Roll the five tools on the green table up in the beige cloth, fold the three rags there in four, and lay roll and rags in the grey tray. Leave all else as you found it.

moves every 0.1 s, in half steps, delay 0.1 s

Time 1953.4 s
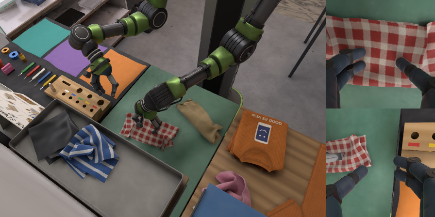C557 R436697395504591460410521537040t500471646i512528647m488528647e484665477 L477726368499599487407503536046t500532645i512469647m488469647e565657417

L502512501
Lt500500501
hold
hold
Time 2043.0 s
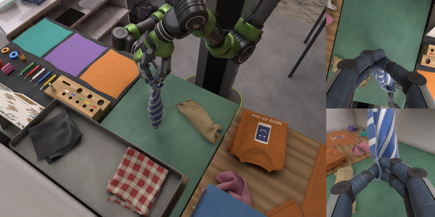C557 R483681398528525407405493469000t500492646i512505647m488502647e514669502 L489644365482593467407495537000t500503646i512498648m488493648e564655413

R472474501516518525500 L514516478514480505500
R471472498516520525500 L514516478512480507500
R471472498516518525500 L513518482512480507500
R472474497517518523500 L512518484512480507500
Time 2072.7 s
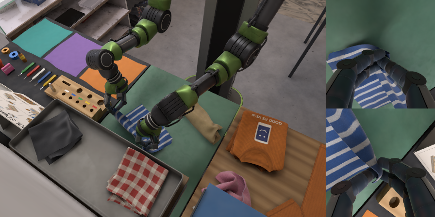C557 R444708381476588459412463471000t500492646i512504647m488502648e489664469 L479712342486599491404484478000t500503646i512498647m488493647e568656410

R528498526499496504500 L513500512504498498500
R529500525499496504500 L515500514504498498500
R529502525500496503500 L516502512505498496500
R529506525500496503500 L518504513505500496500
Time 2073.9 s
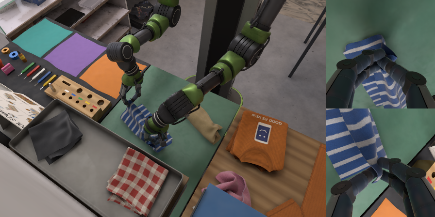C557 R458712393475587457416459465000t500492646i512504647m488502648e500669484 L487715349491600499404491475000t500503646i512498647m488493647e572659413

R524518518502498501500 L519512514504500498500
R524520518503498500500 L519512514504500498500
R521522519503496500500 L518514513504500498500
R521524519503496500500 L518516516504500498500
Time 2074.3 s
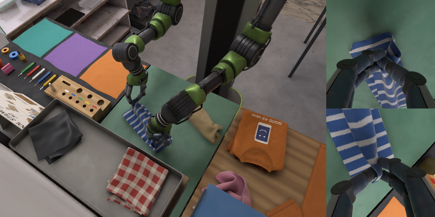C557 R462716396476587458417459463000t500492646i512504647m488502648e503669488 L490718351492600501403493475000t500503646i512498647m488493647e574660415

R521526519503498500500 L516516515504500498500
R521526516503498500500 L516516515504500498500
R514518511 L513510510
hold
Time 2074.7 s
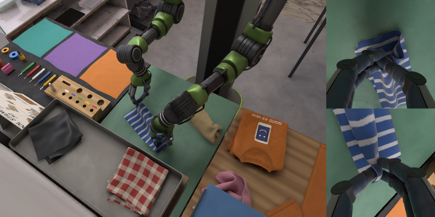C557 R465720398476588459417460461000t500492646i512504647m488502648e504669490 L492720353493600503403494475000t500503646i512498647m488493647e576661416

hold
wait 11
R505502504 L503502502498500499500
R506506505 L506508505
R507510508 L508512506498500496500
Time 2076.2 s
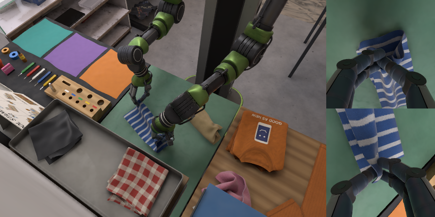C557 R465721398476588459417460461000t500492646i512504647m488502648e505669491 L493721354494600503403495475000t500503646i512498647m488493647e576661416

R505510506 L508512506
R506510505 L505512504498500496500
R503510502 L503512502
R503510502 L502512501
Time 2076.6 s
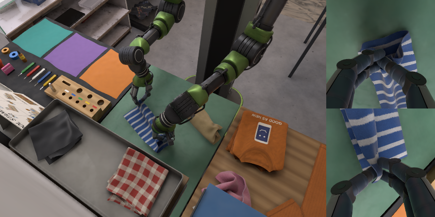C557 R466723399476588459417460461000t500492646i512504647m488502648e505669492 L494723354496600502403497475000t500503646i512498647m488493647e576661417

R502510501 L502512501
R502510501 L502512501
R500512500 L500512500
R500512500 L498510499
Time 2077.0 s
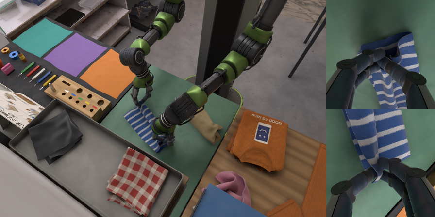C557 R466725399476588459417460461000t500492646i512504647m488502648e505669492 L494726354496600502403497475000t500503646i512498647m488493647e576661416

R498512499 L498510499
L498508499
R500504500
hold
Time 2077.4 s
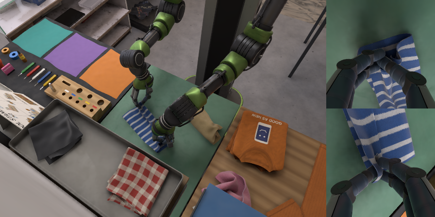C557 R466727399476588459417460461000t500492646i512504647m488502648e505669491 L493728354496600502403497475000t500503646i512498647m488493647e575661416

hold
hold
Rt500515492i500490494m500489494 L504498501t500494497i500505498m500505498
R500498500t500504496i500500497m500500497 L506498502t500506499i500493499m500496499
R498496499t500491499i500512499m500513499 L508498503t500519499i500482499m500485499
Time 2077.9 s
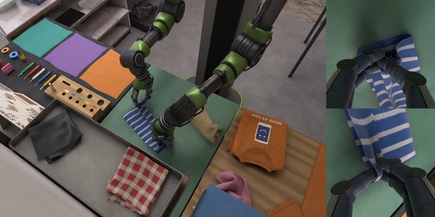C557 R466727399476588459417460461000t500493646i512504647m488503647e505669491 L494728354496600502403497475000t500504646i512497647m488493647e576661416

Rt500486500i500516500m500517500 L508498503t500521499i500479499m500482499
R498496499t500485501i500516501m500518500 L508498503t500519500i500482500m500484500
Rt500491500i500509500m500510500 L508498503t500510500m500491500
R497498500t500497500i500503500m500504500 L508500503t500504500m500497500
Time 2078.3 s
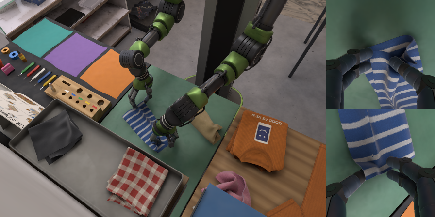C557 R465727399476588459417460461024t500479645i512520647m488520646e505669491 L495728354496600502403497475032t500525645i512477646m488476646e576662417

R497498500 L508500503
Rt500501500 L506500502
R498496499 L506498502
Rm500499500 L506498502
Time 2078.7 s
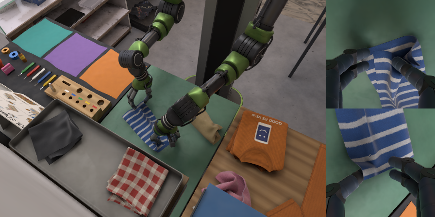C557 R465726398476588459417460461025t500479645i512520646m488521647e505669491 L496728355496600502403497475034t500526645i512475646m488475646e577662417

R498496499 L508498503
L508498503
R497498500 L508498503
R499498502 L506498502
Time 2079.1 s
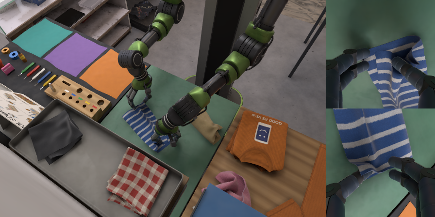C557 R464726398476588459417460461024t500479645i512520646m488520647e504669490 L497728355496600502403497475034t500526645i512475646m488475646e578662418

hold
hold
hold
R507482510 L502484501
R511464518 L503470500
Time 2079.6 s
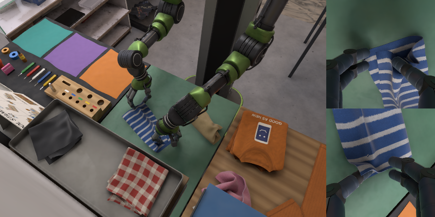C557 R464726398476588459417460461024t500479645i512520646m488520647e504669490 L497727355496600502403497475034t500526645i512475646m488475646e578662418

R513454522 L503460500
R511458518500502500500 L506460499498500499500
R510466510501510496500 L507464500496504502500
R508474503499518492500 L508470499495508504500
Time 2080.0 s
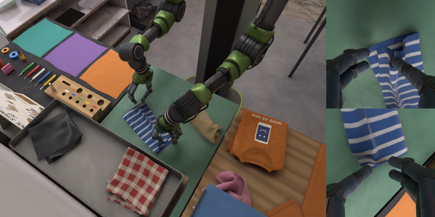C557 R466718402476588459416460462024t500479645i512520646m488520647e506669493 L498721355496600501403497475034t500526645i512475646m488475646e579663418

R504478498497526488500 L511474498492512507500
R504482498495528486500 L514476498492514507500
R507482498495528486500 L520478500492514507500
R508484496495528486500 L523480500492514507500
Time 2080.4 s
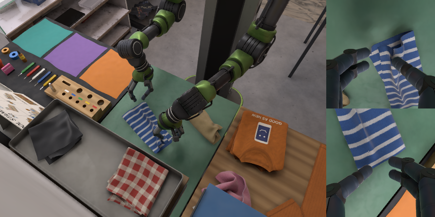C557 R467716401477589461410465475024t500479645i512520646m488520647e506669493 L499717354493600498402493482034t500526645i512475646m488475646e581664420

R509486494495528486500 L522480497491514506500
R509488494496528485500 L524482498491514506500
R510488493496528485500 L525484497492514507500
R509486492495528486500 L525484497492514507500
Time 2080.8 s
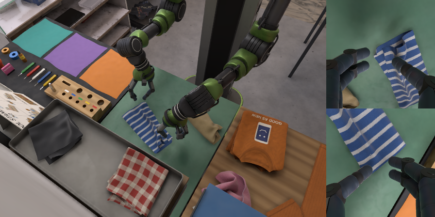C557 R468713400478591463404474494024t500479645i512520646m488520647e506669494 L504714354488599493401488492034t500526645i512475646m488475646e586666423

R509486492495530486500 L524482498492514507500
R510486493495530486500 L524482498492514507500
R510486493497530488500 L524480498491514508500
R509486492497528488500 L524482498491516508500
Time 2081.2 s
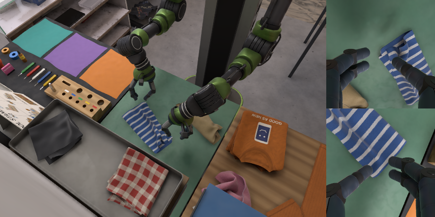C557 R470711399479591465402482512024t500479645i512520646m488520647e507669494 L508711353483598489401483501034t500526645i512475646m488475646e589667425

R510484490496530489500 L522482497491518508500
R510484487494530488500 L522480497491518508500
R510484487496530489500 L522482497491518508500
R508484486497530488500 L522480497490518510500
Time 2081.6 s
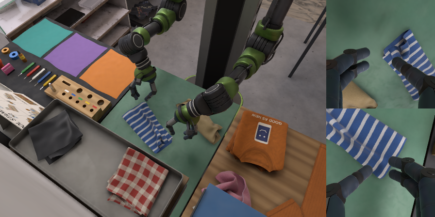C557 R471708396480592467405490529024t500479645i512520646m488520647e507670495 L511707352477596486403478512034t500526645i512475646m488475646e592667427

R509484484497530488500 L522480497490518510500
R509484482495530486500 L522480497490518510500
R510484480494530488500 L524482498491518508500
R509484479496530489500 L524482498491518508500
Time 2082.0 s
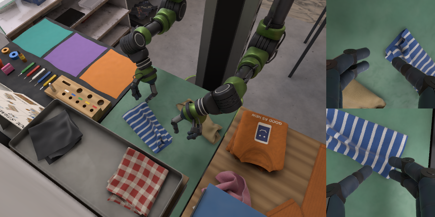C557 R473706393481593469411498546024t500479645i512520646m488520647e507669494 L515704351469594483407474524034t500526645i512475646m488475646e595668428

R509484479496530489500 L525482497491518508500
R509484479496532489500 L522480497491518508500
R510484477494532488500 L524482495490518510500
R510484477496528489500 L521482499491516508500
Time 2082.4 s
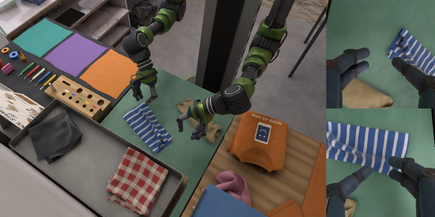C557 R474703389482594470422504562024t500479645i512520646m488520647e506669494 L519701350463591482411471536034t500526645i512475646m488475646e597668429

R506488485496520492500 L517486498492512507500
L507492500498506503500
hold
R502500501500500500500
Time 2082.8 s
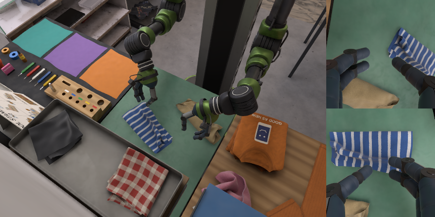C557 R475702387482594470428508569024t500479645i512520646m488520647e506669493 L520699350459589481414469541034t500526645i512475646m488475646e597668429

hold
hold
hold
R503524482507504498500t500491500i500509500m500509500 L502498501
R505548461515508496500t500489500i500511500m500511500
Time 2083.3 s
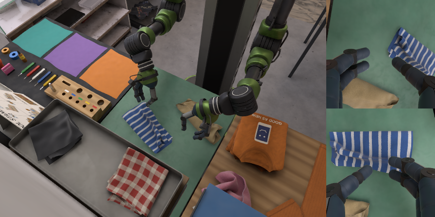C557 R475703386482594471428508569027t500477645i512521646m488521647e506669492 L520699350459589481414469541034t500526645i512475646m488475646e597668429

R505564446521510496500
R505562446521510496500i500505500
R507556455521510496500
R505550464521510496500
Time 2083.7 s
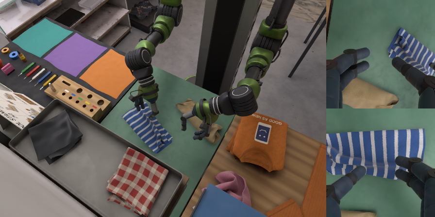C557 R476713378484597483432501573045t500468645i512531646m488530647e503669483 L520699350459589481414469541034t500526645i512475646m488475646e597668429

R505544471516508495500
R501540476511506496500
R502536481506504495500
R501532486505504494500
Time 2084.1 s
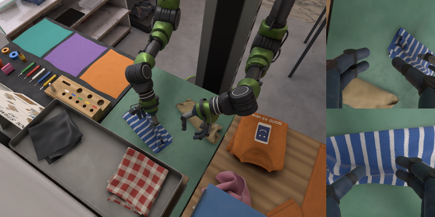C557 R476721373486599493436496576046t500468645i512531646m488531647e500666473 L520699350459589481414469541034t500526645i512475646m488475646e597668429

R500528493
R500524497
R500520503
R502516501
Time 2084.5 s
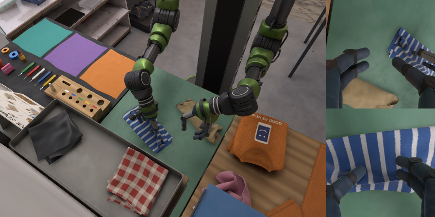C557 R476726372488599495437496577046t500468645i512531646m488531647e499665470 L520699350459589481414469541034t500526645i512475646m488475646e597668429

R502514501
R502514501
R502512501
R500510503
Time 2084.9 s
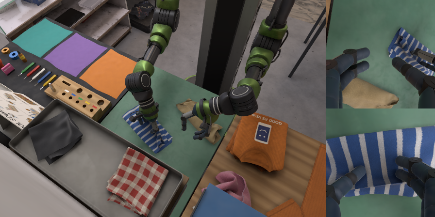C557 R477729372488599495437496577046t500468645i512531646m488531647e499665470 L520699350459589481414469541034t500526645i512475646m488475646e597668429

hold
hold
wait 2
Rt500504500i500495500m500495500
R500506503
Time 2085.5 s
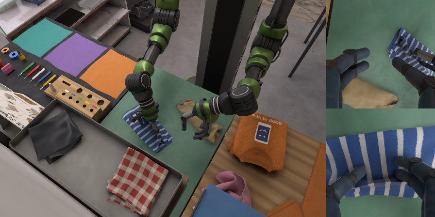C557 R477729371488599495437497577046t500468645i512531646m488531646e499665470 L521699350459589481414469541034t500526645i512475646m488475646e597668429

hold
Rt500504500i500495500m500495500
Rt500504500i500495500
Rm500496500
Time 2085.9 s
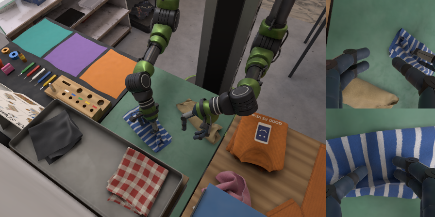C557 R477729371488599495437497577037t500472645i512525646m488527646e499665470 L521699350459589481414469541034t500526645i512475646m488475646e597668429

Rt500504500i500495500m500496500
Ri500495500m500496500
Rt500504500m500496500
Ri500495500m500496500
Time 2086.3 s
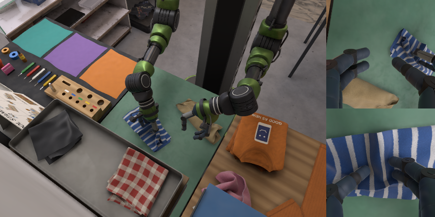C557 R477729371488599495437496577029t500476645i512519646m488524646e499665470 L521699350459589481414469541034t500526645i512475646m488475646e597668429

Rt500503501i500495500m500496501
Rt500503501i500495500
Rt500504501i500495500m500496501
Rt500505500i500495500m500495500
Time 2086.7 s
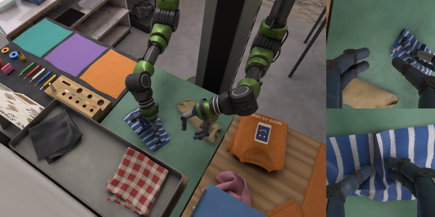C557 R477729371488599495437496577021t500479645i512514647m488521647e499665470 L521699350459589481414469541034t500526645i512475646m488475646e597668429

Rt500505500i500495500m500495500
Rt500505500i500495500m500495500
Rt500505500i500495500m500496500
Rt500505500i500495500m500496500
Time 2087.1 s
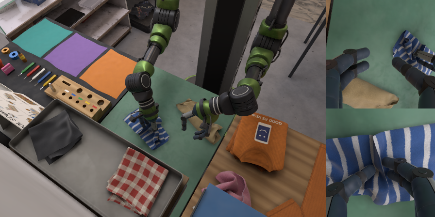C557 R477729371488599495437496577011t500485645i512509647m488516646e499665470 L521699350459589481414469541034t500526645i512475646m488475646e597668429

Rt500505500i500494500m500496501
Rt500505500i500494500
Rt500505500i500493499m500496500
Rt500506500m500501500
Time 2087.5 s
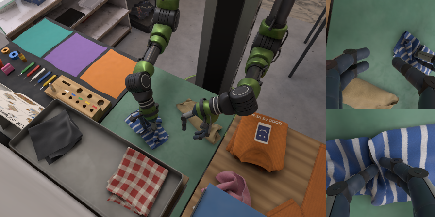C557 R476729371488599495437496577004t500488646i512505648m488513647e499665470 L520699350459589481414469541034t500526645i512475646m488475646e597668429

Rt500505498i500494497m500497499
Rt500511495i500489495m500492497
Rt500516492i500485493m500487496
Rt500517492i500484493m500486496
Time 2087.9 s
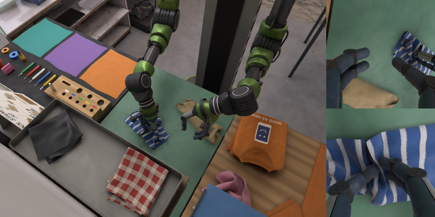C557 R477729371488599495437496577003t500489646i512505648m488513646e499665470 L521699350459589481414469541034t500526645i512475646m488475646e597668429

Rm500489496
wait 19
R500502503
R500498503
R500492503
R500486503
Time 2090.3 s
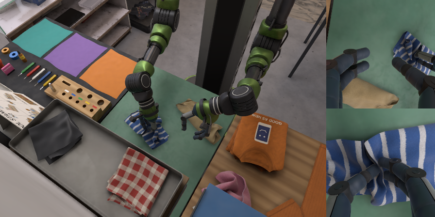C557 R476729371488599495437496577000t500490646i512505648m488510646e499665470 L520699350459589481414469541034t500526645i512475646m488475646e597668429

R500482503
R500480503
R500478503
R502476501
